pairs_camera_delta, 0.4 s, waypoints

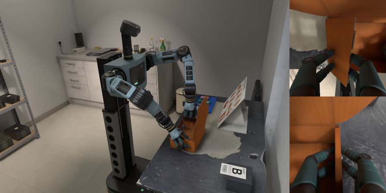R 255 307 1277, 63 78 -5, -51 36 -78, 4, tips 18 -11 129, 19 10 129, -19 9 129, -19 -11 128. L 309 148 1424, 10 89 45, -47 44 -76, 18, tips 19 17 131, 19 -17 131, -19 -16 131, -19 17 131. Base. Camera 856, -7 -91 -41

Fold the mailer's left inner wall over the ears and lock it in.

R: position x=+0 y=+3 z=+0 rotation rx=-0.8 ry=+0.6 rz=-1.2 grip=-4 thumb thumb_x=+0 thumb_y=+10 thumb_z=-5 index index_x=+0 index_y=-16 index_z=-8 middle middle_x=+0 middle_y=-17 middle_z=-9 ring ring_x=+0 ring_y=+14 ring_z=-7 | L: position x=+17 y=-38 z=+20 rotation rx=-11.3 ry=-1.8 rz=+5.9 grip=+23 thumb thumb_x=+0 thumb_y=+12 thumb_z=+0 index index_x=+0 index_y=-13 index_z=+0 middle middle_x=+0 middle_y=-15 middle_z=+0 ring ring_x=+0 ring_y=+12 ring_z=+0 | base forward=+0 left=+0 turn_left=+0.0
